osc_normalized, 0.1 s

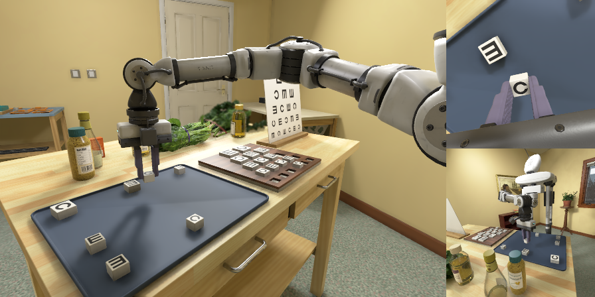R 773 145 65, 1 0 -100, -33 -94 0, 24. Base. Camera 283 431 288, 63 -72 -29, -75 -66 1

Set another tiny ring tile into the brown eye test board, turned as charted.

[-0.090, -0.144, 0.001, -0.004, -0.001, -0.141, 1.00, 0.000, 0.000, 0.000]
